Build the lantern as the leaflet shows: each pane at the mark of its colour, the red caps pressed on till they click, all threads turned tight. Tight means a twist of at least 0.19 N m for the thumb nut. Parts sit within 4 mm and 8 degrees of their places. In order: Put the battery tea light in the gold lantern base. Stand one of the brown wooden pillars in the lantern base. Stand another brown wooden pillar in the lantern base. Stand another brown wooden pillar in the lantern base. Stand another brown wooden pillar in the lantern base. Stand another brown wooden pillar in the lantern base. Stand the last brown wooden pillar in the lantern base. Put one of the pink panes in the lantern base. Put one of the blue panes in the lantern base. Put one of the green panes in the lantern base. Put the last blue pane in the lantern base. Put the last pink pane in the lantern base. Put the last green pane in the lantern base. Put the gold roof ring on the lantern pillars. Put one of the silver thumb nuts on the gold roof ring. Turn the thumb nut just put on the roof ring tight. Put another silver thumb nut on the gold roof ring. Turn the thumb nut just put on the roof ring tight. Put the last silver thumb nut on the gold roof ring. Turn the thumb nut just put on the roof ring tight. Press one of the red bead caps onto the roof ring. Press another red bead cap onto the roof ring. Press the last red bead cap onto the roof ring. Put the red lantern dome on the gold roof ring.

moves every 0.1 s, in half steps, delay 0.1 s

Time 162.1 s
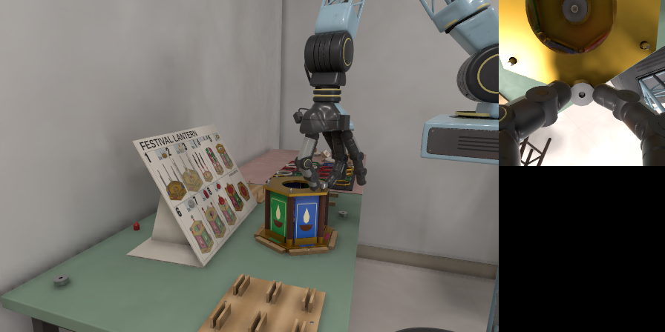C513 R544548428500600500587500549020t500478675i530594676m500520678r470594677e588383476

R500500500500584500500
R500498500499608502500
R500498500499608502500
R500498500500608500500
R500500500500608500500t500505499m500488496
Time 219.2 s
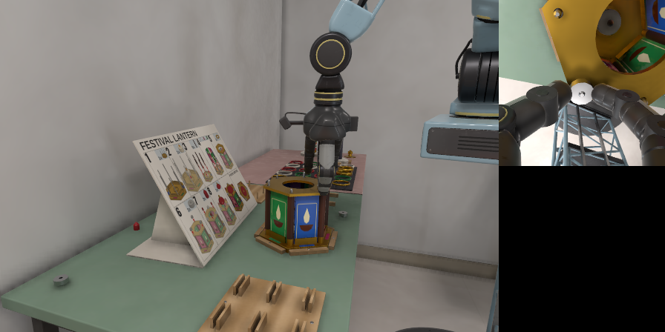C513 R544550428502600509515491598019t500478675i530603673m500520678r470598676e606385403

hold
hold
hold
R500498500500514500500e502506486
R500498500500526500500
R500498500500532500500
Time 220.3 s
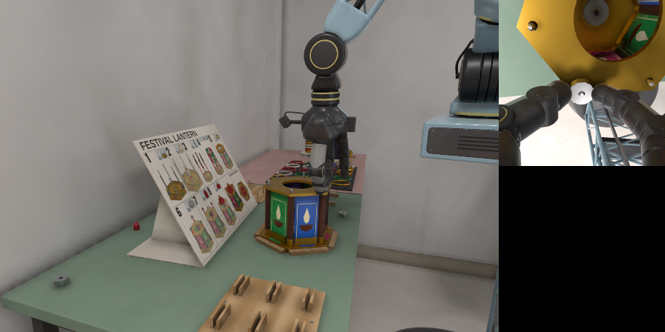C513 R544550428505600508548490587019t500478675i530603673m500520678r470598676e606389397

R502498501500502500500
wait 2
Rt500509497i500503498m500486495
R502498501500500500500t500501500i500501500m500499500
Rt500499500m500501500
R502498501500492500500
R502500501500458500500t500500499m500500499
R500500500500420500500t500499499m500501499r500502499
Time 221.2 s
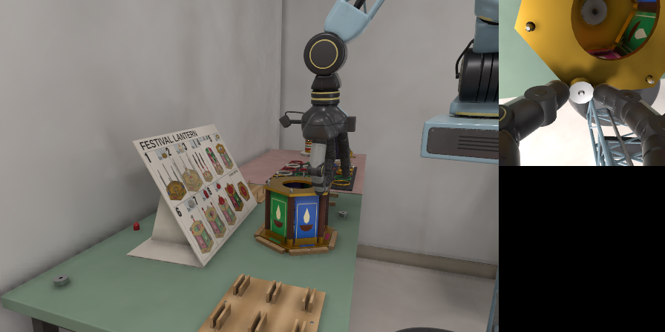C513 R544550428505600509544490589023t500475676i530603673m500522678r470598676e606387398

R500500500500396500500t500496500i500501499m500505500r500503498
R502498501498390499500
R502498501498390499500i500500501m500503500r500502499
R501498503500398500500t500499500i500509494m500501500r500512493
R502498501500434500500t500499500i500514490r500516490
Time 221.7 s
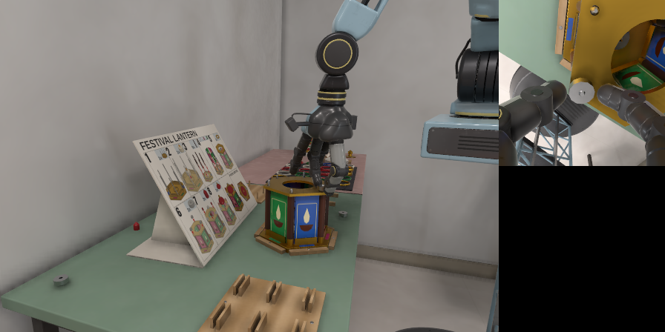C513 R544550428497600508455491589030t500472676i530605672m500526678r470602674e605380414

Ri500509494r500518487
Ri500515489
Ri500510492r500509493
R500500500500500500500i500509493m500501500
R500500500500500500500t500503500m500497500r500504497
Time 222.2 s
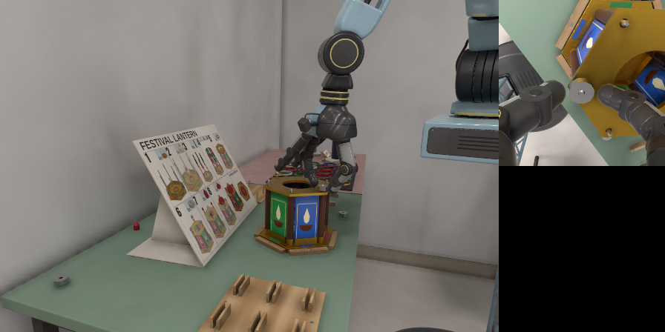C513 R544549428495600508439491579031t500472676i530621661m500526678r470622659e605380416

R498502499500504500500t500507500i500503497m500494500
R498502499500506500500t500510500m500490500
R500502500500506500500t500501500m500498500
R500500500500506500500t500506498i500500499m500490497r500498501
R499500502500506500500t500512495i500498502m500480492r500495504
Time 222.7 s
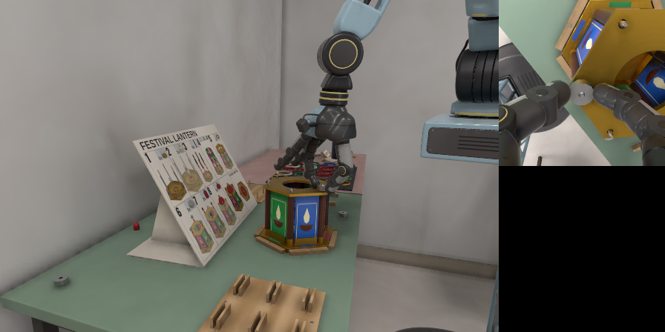C513 R544550428495600508441491581022t500476676i530621660m500521678r470624658e604380416

R500500500500512500500t500517493i500494505m500474488r500492506e503504488
R500500500499522502500i500493505m500476489r500493505
R500500500499532502500t500518493i500493505m500475489r500495503
R500500500500536500500i500494504r500498501
R500500500500536500500i500493504r500501499
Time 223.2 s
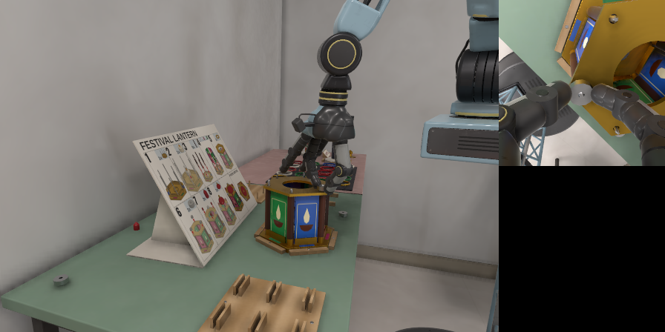C513 R544550428496600508457491590018t500478675i530611668m500519677r470606671e605381412

R500500500500536500500i500493504r500503498
R500500500500536500500i500493504m500474489
R500500500500536500500i500493504
R500500500500532500500
R500500500500524500500
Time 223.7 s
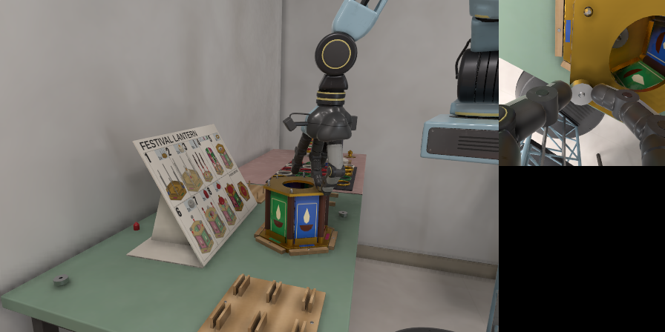C513 R544550428499600509486491599018t500478675i530602673m500519677r470604673e606383407

R500500500500516500500i500497501r500503498
R500500500500514500500
R500500500500512500500i500497501
R500500500500496500500i500497501
hold
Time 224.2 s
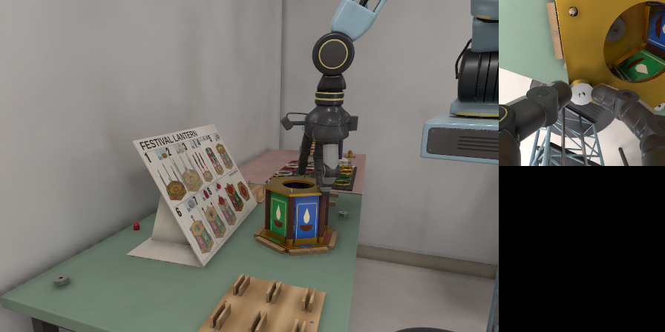C513 R544550428500600509498491600018t500478675i530597675m500520678r470604673e606384405

hold
hold
hold
hold
Re497496512
Re494494522
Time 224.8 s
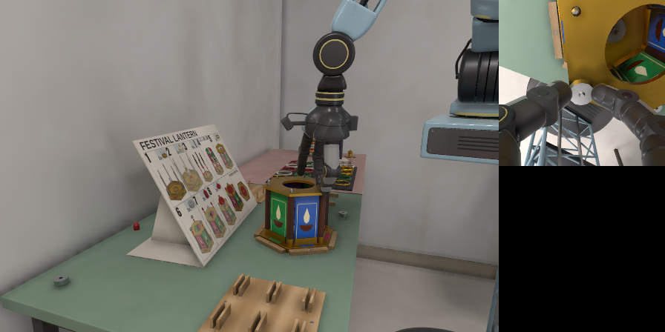C513 R544550428500600510494490599018t500478675i530595676m500520678r470604673e605384406

Re493492525
Rt500513496m500480492
Rt500504499m500493498r500501499e496494514
R500498500t500500499m500501500r500501500
Rt500499500r500501500
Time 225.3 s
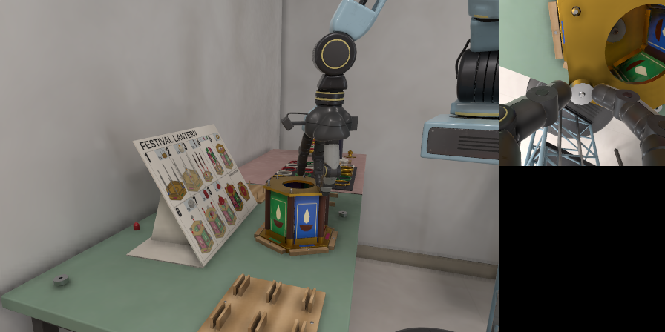C513 R544550428500600509494491599020t500477676i530595676m500521678r470603674e604382410

R500498500
Rt500499500m500500499
R501492503t500497500i500502499m500503500r500501499
R502468501t500492500i500511494m500507500r500508495
R502446501t500491500i500517491m500508500r500508495
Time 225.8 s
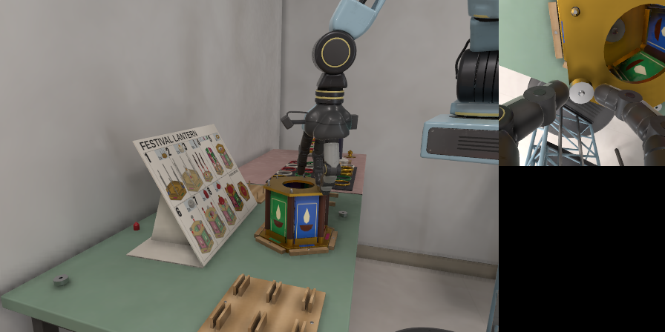C513 R544547428500600509495491599028t500474676i530598675m500524678r470604673e607381411

R500440500t500494500i500517490r500515489
R500452500i500515490r500510493e535478525
R500474500i500513490r500508494e517486519
Ri500510492r500509492
R502500501
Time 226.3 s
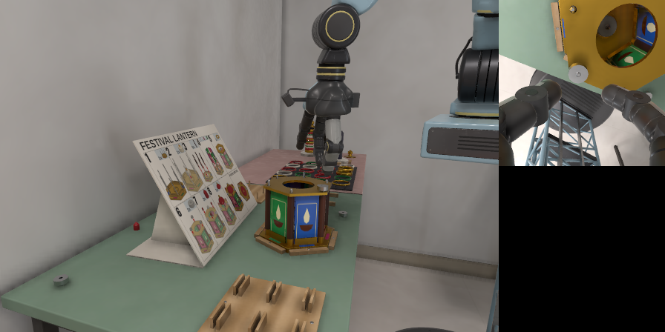C513 R544537428500600509495491599039t500468676i530621660m500530678r470620662e614376416

Ri500503497
Rr500503497
Rr500503497
Rr500503497e496498514
Ri500501500r500503497e493496523
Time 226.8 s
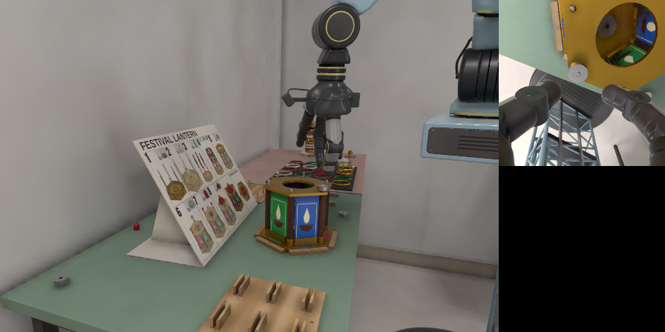C513 R544537428500600509495491599039t500468676i530624657m500530678r470618663e614376417

Rr500503497e494494528
hold
Rr500505496
hold
Rr500505496
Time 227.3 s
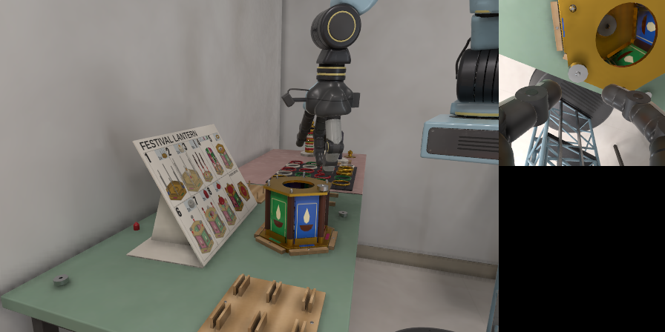C513 R544537428500600509495491599039t500468676i530625657m500530678r470619662e613375421

Rr500505496
Rr500504496
hold
Rr500504496 B498500500
B491500500
B484500500
B485500501
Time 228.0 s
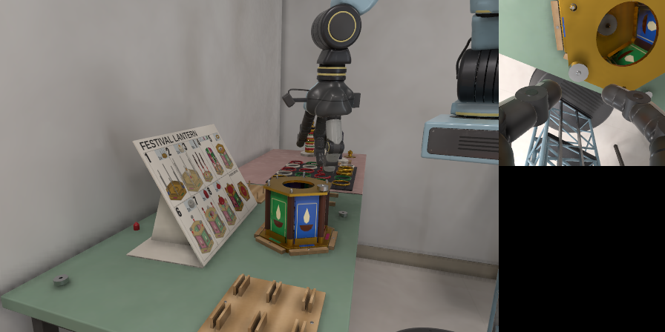C513 R546538427500600509495491599039t500468676i530625657m500530678r470621660e616375419

hold
hold
R496500503
hold
hold
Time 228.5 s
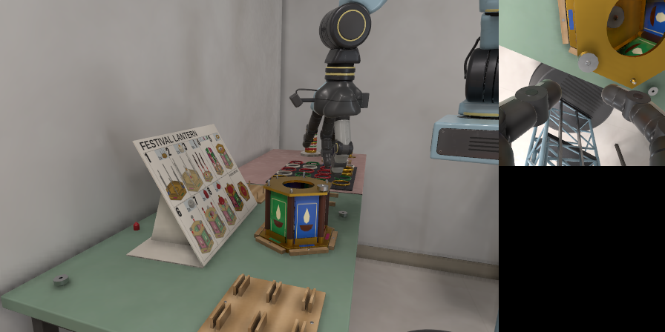C513 R548537425500600509494491599039t500468676i530625657m500530678r470621660e617375418

hold
hold
hold
R507502512499478502500t500499500m500501500
R512504526499456502500
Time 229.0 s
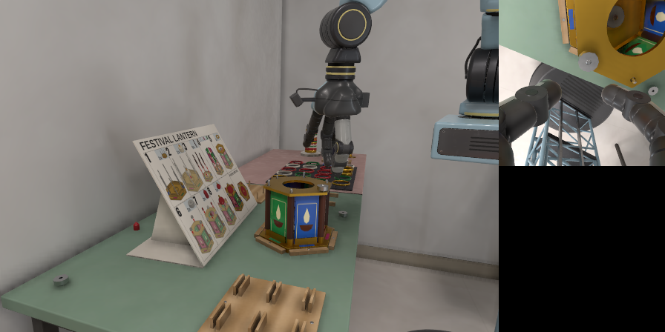C513 R548537425499600509490491599040t500468676i530625657m500530678r470621660e617375419

R519504540497438501500
R520504542497430501500
R522504543497430501500
R521504541497434501500
R519504540497438501500r500505496
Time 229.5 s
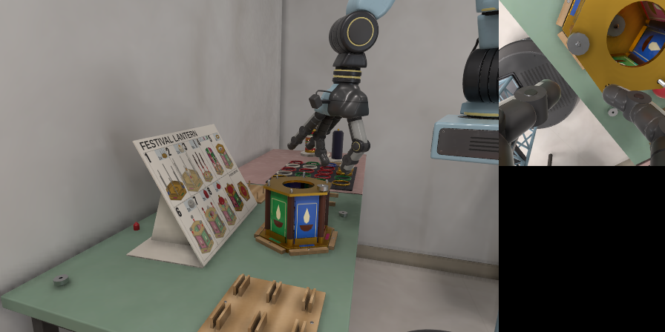C513 R553539436494600505437492577041t500467676i530625657m500531678r470621660e618371433

R516504536496440500500
R517504534496442500500r500503497
R512504535497444501500
R509504533498446499500
R506504534499446497500
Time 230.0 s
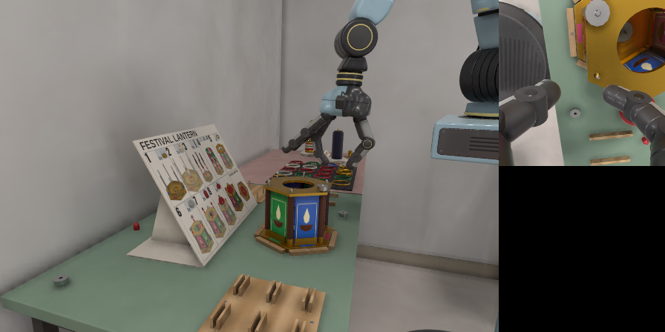C513 R557540444493600498407494536041t500467676i530625657m500531678r470625657e618369445

R505504536496444498500
R507506537496442498500
R511506538496440498500
R514506540499436497500
R520506542499430497500
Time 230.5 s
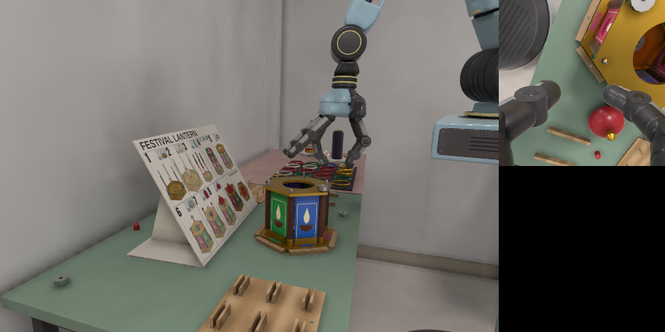C513 R559541453496600493401495485041t500467676i530625657m500531678r470625657e616370455

R525506545497426496500
R527506546498426495500
R527506546500424496500
R529506542500424496500
R528506544500424496500e495504520
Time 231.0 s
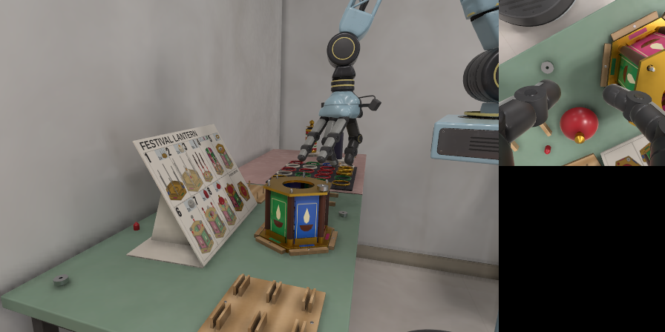C513 R565543465505600492432497427041t500467676i530625657m500531678r470625657e615371465

R525508545500424496500
R520516542502424496500
R518536542504428495500
R511570538504436497500
R508598530502448496500
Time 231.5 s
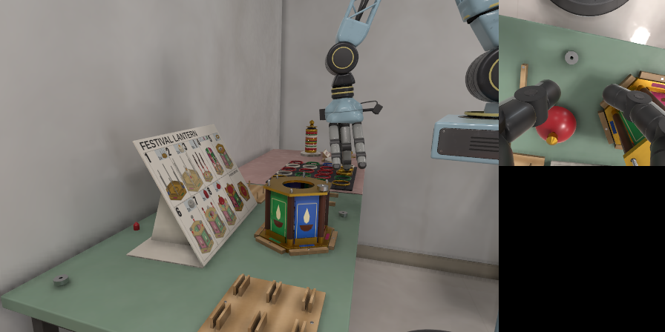C513 R571550475511599498490499401041t500467676i530625657m500531678r470625657e607375472

R507610519501468498500
R508610506503484499500
R509598500504494502500
R504580500
R502552501
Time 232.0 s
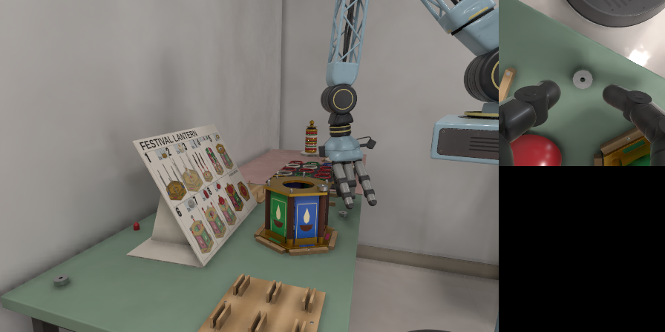C513 R572576478513599500506500400041t500467676i530625657m500531678r470625657e579392476

hold
R501504498
hold
hold
R500502500t500502500m500499500
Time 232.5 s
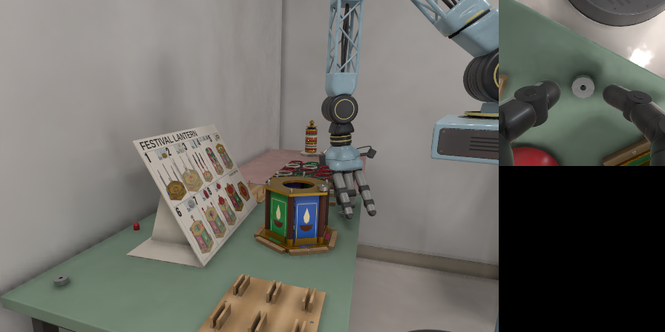C513 R572579478512599501506500400041t500467676i530625657m500531678r470625657e576395475

R500506500t500501500r500499501
R498510499t500506499i500498502m500491498r500497503
R497510496t500501500i500499500m500499500r500500501
R499510497t500502500m500497500
R501510498t500508498i500498501m500489497r500498502
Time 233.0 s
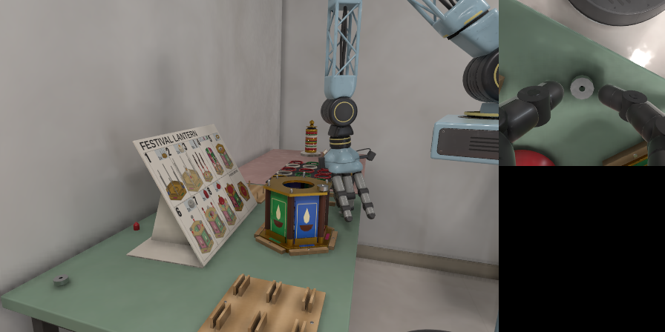C513 R572581477512599501506500400034t500470675i530621660m500527677r470624658e574397474

R500512500t500500501i500503497m500501501r500501499
R500512500i500503497
R500512500t500496501i500507494
R500512500
R500512500t500499500
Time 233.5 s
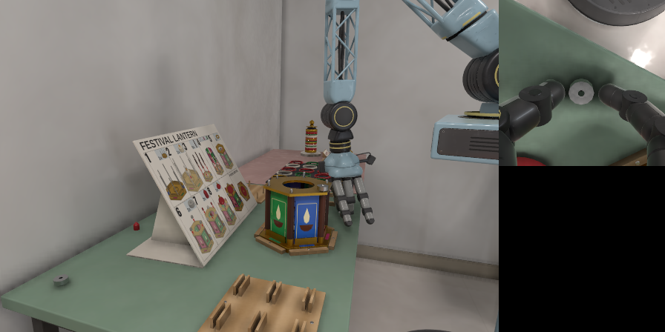C513 R572584477512599501506500400034t500470676i530621660m500528678r470623658e571400474

R500512500
R500500500
hold
hold
hold
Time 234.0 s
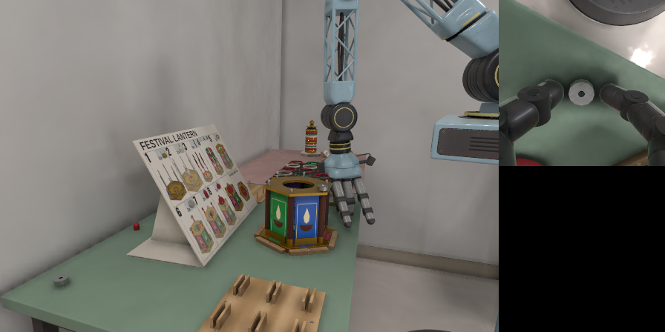C513 R572584477512599501506500400035t500470676i530624658m500528678r470623658e570400474

R500500500
hold
Rt500503500m500497500
Rt500507500m500494500
Rt500510500m500490500
Rt500502499m500496499r500501499
Rt500505498i500497502m500492497r500498501
Rt500505498i500492506m500492497r500493505
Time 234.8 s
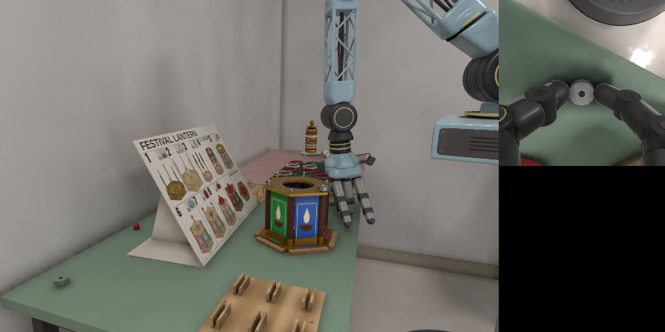C513 R572584477512599501506500400023t500476676i530624658m500522678r470623659e570400474

Ri500490508r500491507
R500500500i500493506r500494505
Rt500505499i500496502r500497502
Ri500498501r500499501
Ri500497502m500493498
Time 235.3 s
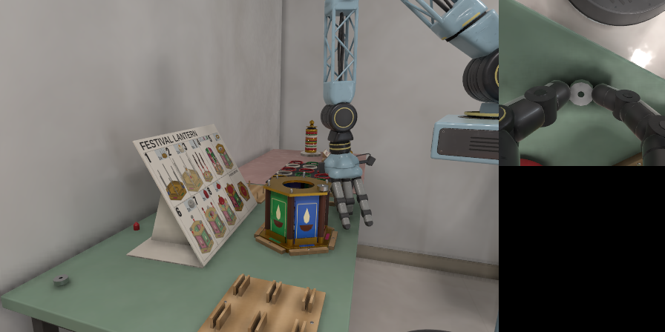C513 R572584477512599501506500400020t500477675i530609669m500520677r470610669e570400474

Rt500506498i500493504r500497502
Ri500494504m500492498r500498501
R500496500i500496502
R496468494500492500500i500497502r500498501
R492434485500480500500t500506498i500498501m500491497r500496502
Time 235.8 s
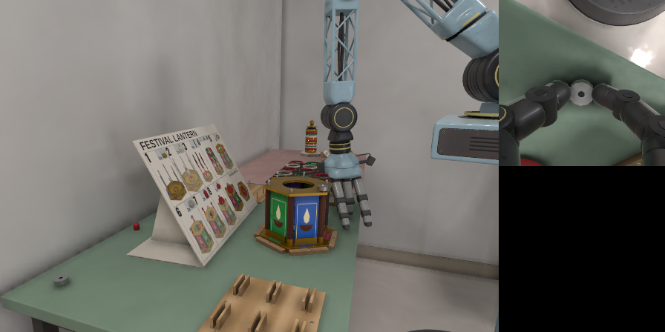C513 R572584477512599501506500400020t500477675i530603673m500520677r470607671e572398474

R483406470500462500500t500507498i500498501m500490497
R478396458498448499500i500499500r500496502
R468390452498436499500i500499500r500496502
R466388451500430500500i500498501r500496502
R463398452501428498500i500497501r500496502e594448478
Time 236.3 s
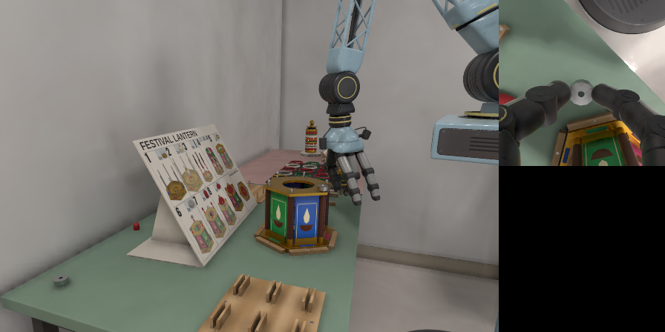C513 R566559468510599505546500411019t500477675i530600674m500520678r470601674e598379469

R459414456501426498500e573462481
R451432464499426497500i500497501r500497501
R448448473498428499500i500497501
R443468480498428499500r500497501
R440484487500426500500
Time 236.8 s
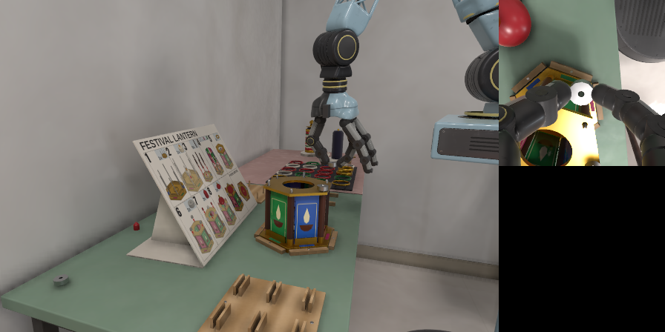C513 R555540459505599511590500457019t500477675i530596676m500520678r470596676e610373467

R437496493500428500500
R440504496500432500500
R451512497500444500500
R466522497499460502500
R483518499499480502500
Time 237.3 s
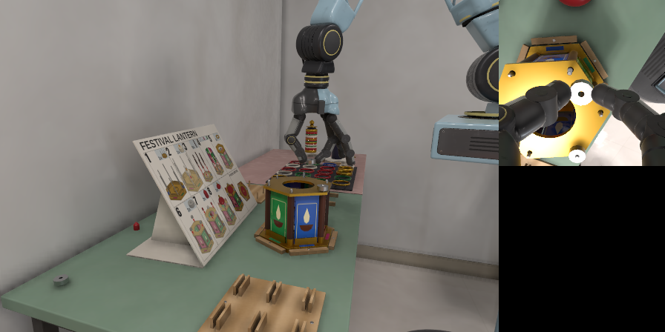C513 R541541457499599512599499513019t500477675i530595676m500520678r470595676e602377473

R494508499
hold
R500500500
hold
hold
hold
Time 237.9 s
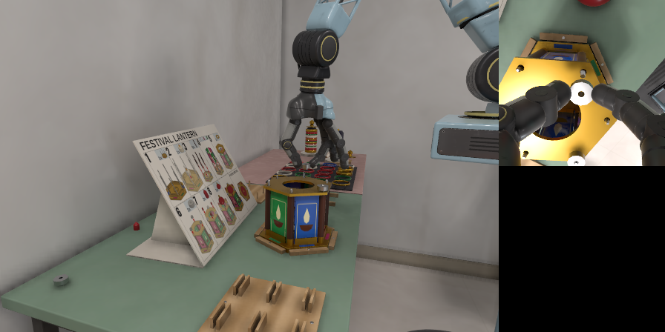C513 R539543457498599512598500518019t500477675i530595676m500520678r470595676e601378473

R501502503
R501504507
R500506509
R499506511
R499508511
R500508509
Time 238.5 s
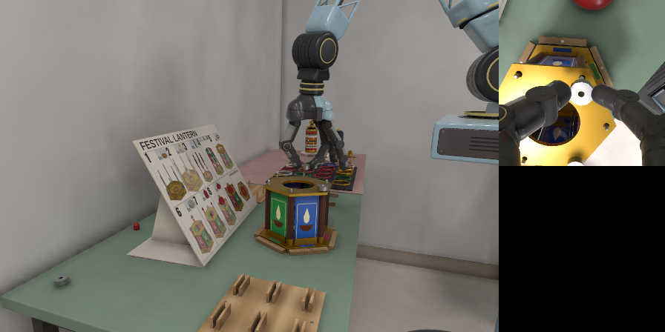C513 R539544459498599512598500518019t500477675i530595676m500520678r470595676e600379474

R502510505
R501510503
R500512500
R500500500
hold
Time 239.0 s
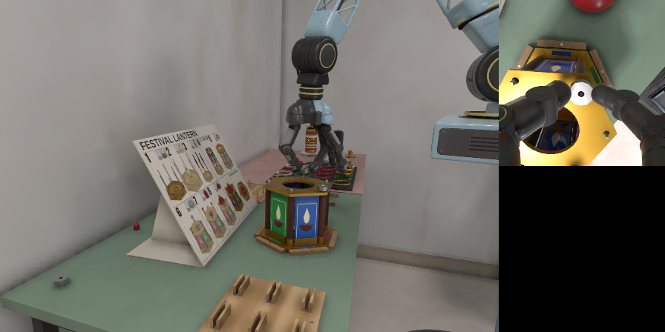C513 R539547460498599512598500518019t500477675i530595676m500520678r470595676e598380474

R502492501
hold
hold
hold
hold
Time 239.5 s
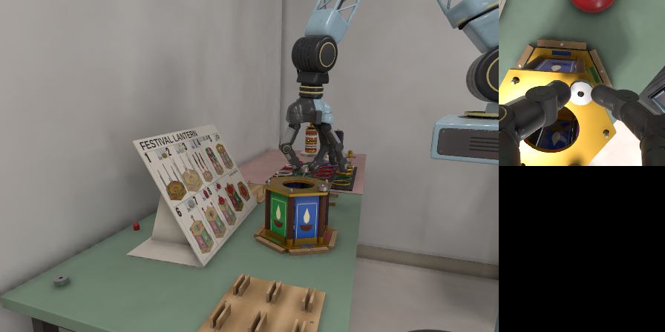C513 R539546460498599512598500518019t500477675i530595676m500519678r470595676e599379474

R500504500
R500508500
R500512500
R500512500500498500500
R502512501
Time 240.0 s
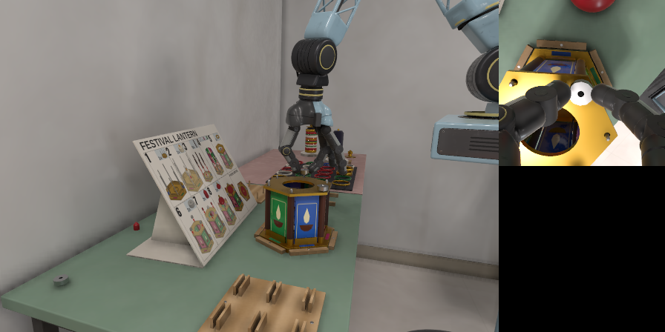C513 R539548460498599512598500518019t500477675i530595676m500519678r470595676e597380474

hold
hold
R500500500
R500500500
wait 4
Rt500504499m500495498
Rt500501500m500499500
Rt500499500m500501500
Rt500499500
Rt500499500m500501500
Rt500498500m500501500
Rt500495500i500502499m500505500r500502499
Rt500493500i500515492m500506500r500515492
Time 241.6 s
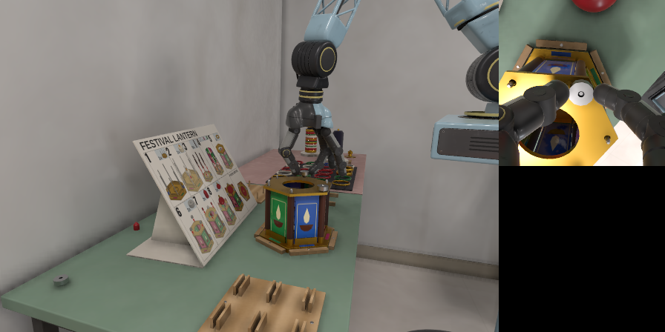C513 R539548460498599512598500519024t500475676i530595676m500522678r470595676e596381474

Rt500495500i500517491r500517491
Rt500498500i500516490r500516490
Ri500515489r500515489
R502498501t500501500i500513490r500513490
R502498501496500500500i500509493
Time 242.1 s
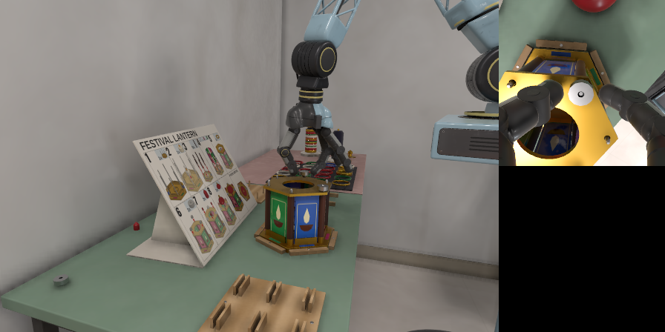C513 R539548460498599512598500519035t500470676i530617663m500527678r470617663e597381474

R501500503487500499500i500505496
R500502504484500497500i500503498r500501499
R499502506484500497500e505512560
R499500502488500497500
Rr500501499
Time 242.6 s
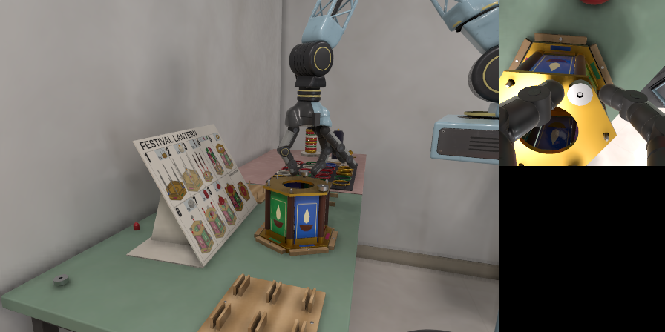C513 R539548460500600502598500519034t500470676i530625657m500528678r470624658e598382485

hold
hold
hold
R499500502e502502510
R497500501e502504514
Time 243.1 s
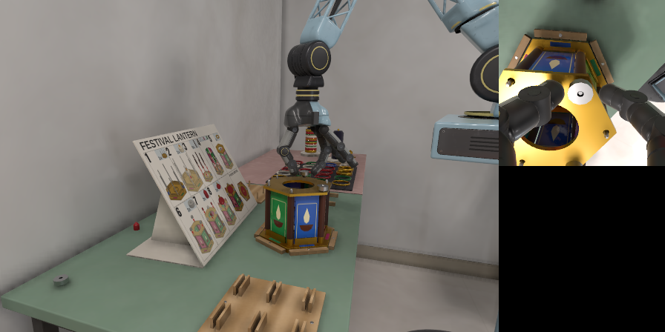C513 R539548460500600500598500519034t500470676i530625657m500528678r470625657e598383486

Re501504512
hold
hold
hold
R501500503500502500500t500501500m500498500
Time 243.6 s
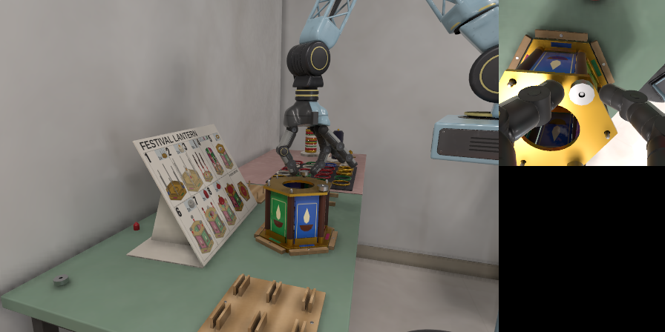C513 R539548460500600500598500519034t500470676i530625657m500528678r470625657e598383488

R499500502500506500500t500505500m500495500
R500500500500506500500m500495500
R500498500500512500500t500505500m500495500
R500498500499546502500t500505500m500495500
R500498500499582502500t500502500m500499500
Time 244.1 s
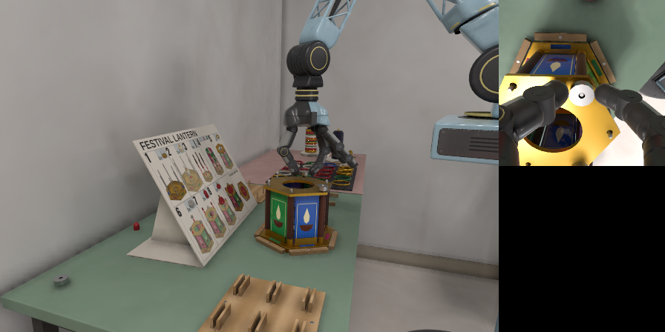C513 R538548461500600500600500504023t500476676i530625657m500522678r470625657e598383486

R501500498500602500500t500502499i500499501m500495498r500498502
R501500498500606500500t500504498i500496504m500490496r500494505
R500500500500608500500t500506498i500491507m500487495r500493506
R499498502500608500500i500491507r500493506
R497498501500606500500i500492506r500492506e495492449
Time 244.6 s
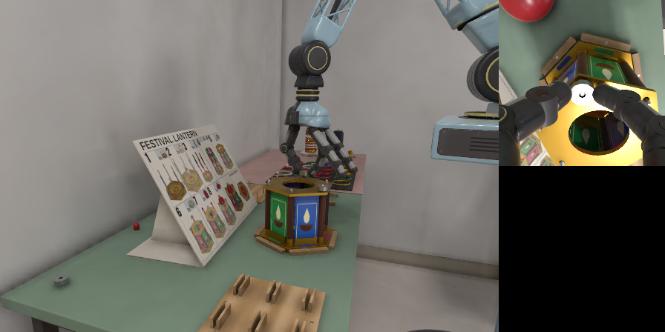C513 R539548460500600500562500422019t500478675i530617663m500521678r470619662e598380475

R497498501500606500500i500492506m500488496r500492506
R497498501500606500500i500492505r500492506
R499500502500606500500i500492505r500492505
R499498502500606500500i500492505
R499498502500608500500i500492505r500497502
